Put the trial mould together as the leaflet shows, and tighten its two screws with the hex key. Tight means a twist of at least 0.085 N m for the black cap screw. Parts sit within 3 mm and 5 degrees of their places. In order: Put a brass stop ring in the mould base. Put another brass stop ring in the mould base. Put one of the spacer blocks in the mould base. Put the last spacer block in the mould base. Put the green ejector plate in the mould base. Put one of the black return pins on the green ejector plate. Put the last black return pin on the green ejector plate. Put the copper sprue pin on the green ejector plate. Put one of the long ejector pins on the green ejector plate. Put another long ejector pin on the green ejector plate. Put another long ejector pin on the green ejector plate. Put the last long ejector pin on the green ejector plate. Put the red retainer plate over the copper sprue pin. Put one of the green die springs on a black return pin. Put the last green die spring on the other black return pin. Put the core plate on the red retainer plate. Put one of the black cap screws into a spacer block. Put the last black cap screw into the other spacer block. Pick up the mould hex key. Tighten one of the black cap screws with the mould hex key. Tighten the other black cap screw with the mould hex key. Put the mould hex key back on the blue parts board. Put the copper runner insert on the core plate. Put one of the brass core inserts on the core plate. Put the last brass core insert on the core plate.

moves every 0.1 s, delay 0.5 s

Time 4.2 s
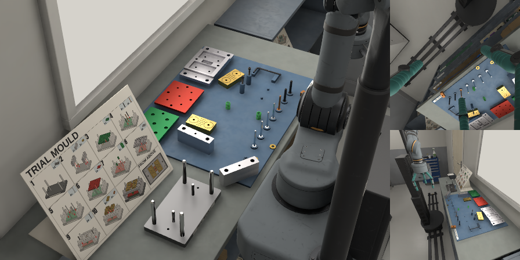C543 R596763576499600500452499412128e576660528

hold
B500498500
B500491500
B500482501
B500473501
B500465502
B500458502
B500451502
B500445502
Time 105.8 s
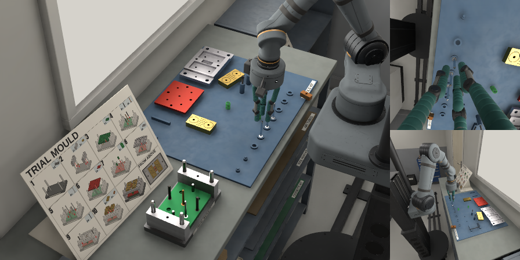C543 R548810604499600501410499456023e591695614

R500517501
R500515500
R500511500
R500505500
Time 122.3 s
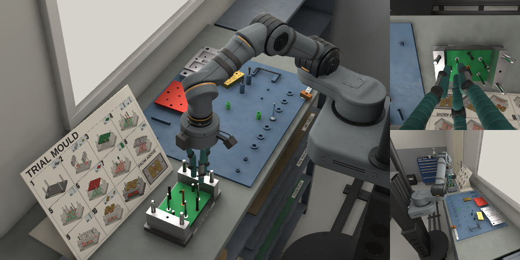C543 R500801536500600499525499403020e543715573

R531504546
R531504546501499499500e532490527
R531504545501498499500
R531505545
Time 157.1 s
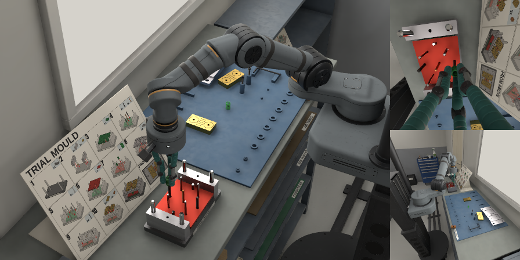C543 R478806534501600499401501487014e526718564

R500505500
R500505500
hold
hold
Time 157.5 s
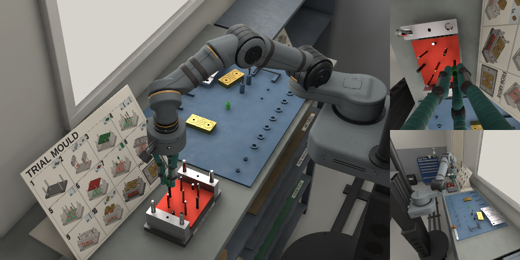C543 R478808534501600500401501487014e526718565

hold
R501505500
R500512500
R500516500
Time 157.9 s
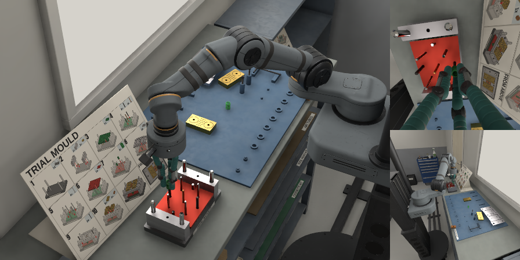C543 R478810534501600500401501487014e526719564

R500517501
R500513501
R500508500500500501511
R500504499
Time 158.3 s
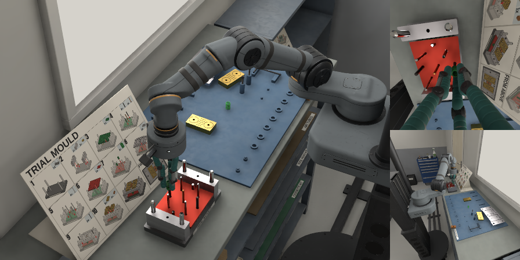C543 R478811534501600500401501487014e526719564

hold
hold
hold
hold
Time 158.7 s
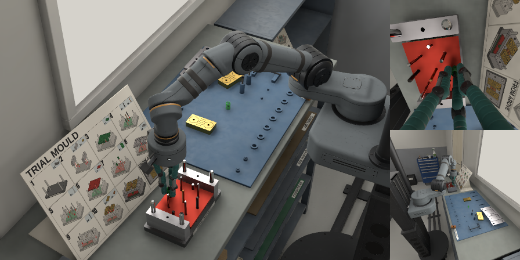C543 R478818534501600500401501487014e524722564

R500492500
R501483502
R503472506
R505464512500499499507
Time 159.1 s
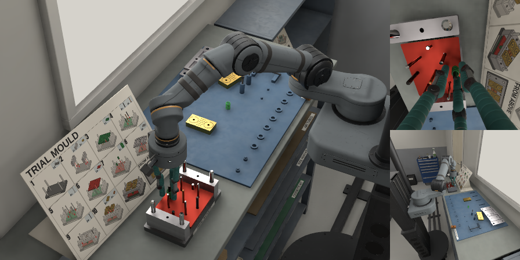C543 R478819534500600500401500487026e524723564

R510464524
R515472535501499500500
R519485544501499500500
R520496547500499499500
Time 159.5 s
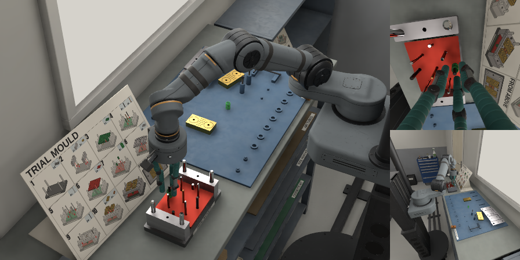C543 R478813534500600500401500487025e525721564

R520505547500498499500e519490535
R520509547
R521509547500499499500
R520509547500499499500
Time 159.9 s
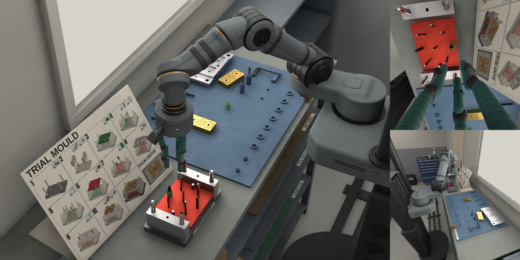C543 R483800546499600500401499485033e532710573

R520510547501499499500
R520510547501498499500
R520509546
R521509547500499500500
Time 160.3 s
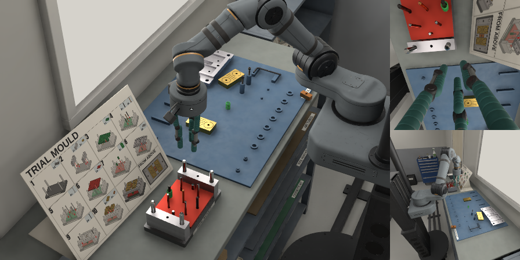C543 R492802567500600500401500483033e541704588

R520509547500499500500
R520509547500499499500
R520509547
R520510547501499500500
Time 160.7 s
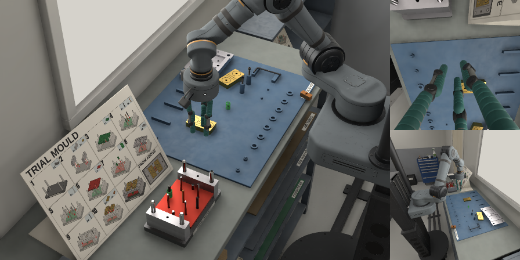C543 R502806588500600500402500481033e549701601

R520510547501498500500
R519511546
R518512543500499500500
R516513538500499500500
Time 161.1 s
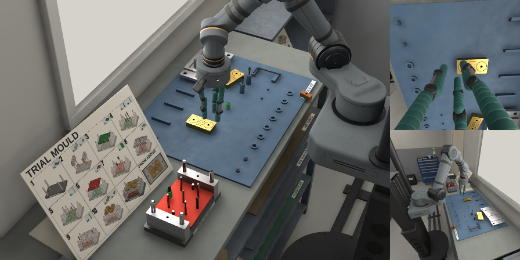C543 R511810609500600500402500479033e556699613

R511512526
R506511514
R502506505
hold
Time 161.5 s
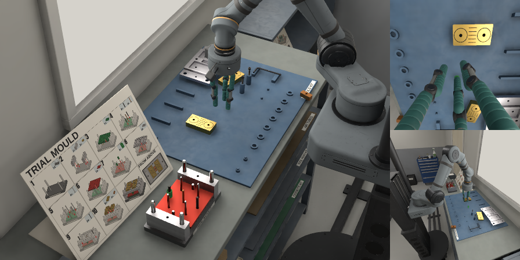C543 R520815629500600500403500477033e561699624

R500500500
R500500500
R500501500
R500507500500499500500
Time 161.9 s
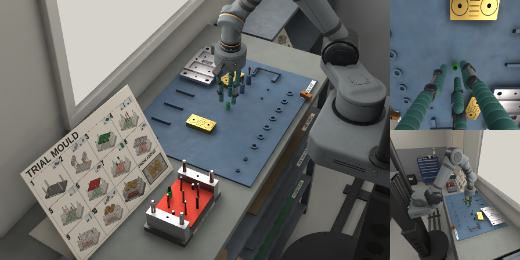C543 R524820639500600499403500477033e562701631

R500513500e495510503
R499516500
R500514500
R500508500
hold
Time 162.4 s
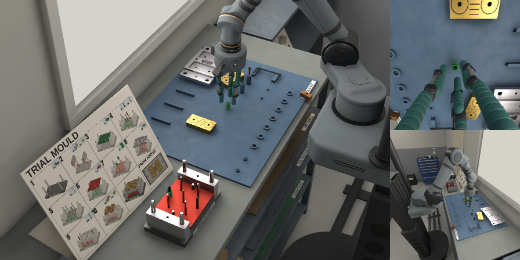C543 R524821640500600500403500476033e562701631

R500500500
R500500500500500500467
hold
hold
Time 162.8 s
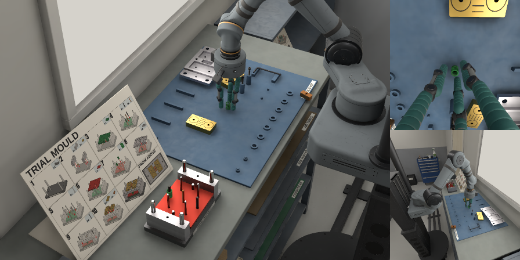C543 R524827640500600500403500476032e559705632

hold
hold
hold
hold
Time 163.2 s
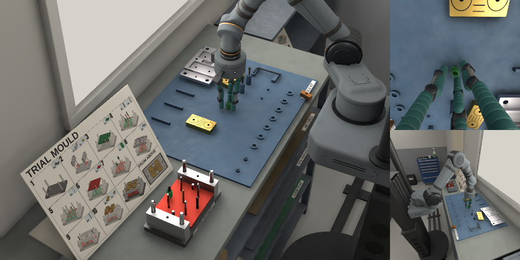C543 R524827640500600500403500476028e559706632

hold
hold
hold
R500493498
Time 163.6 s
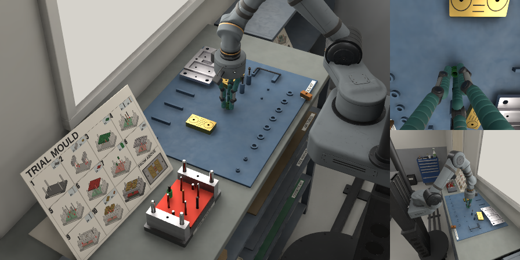C543 R524827640500600500403500476015e559706632

R499485494500499500500
R496479482500496500500
R493478469500494500500
R491481459500493499500
R490484453500492499500
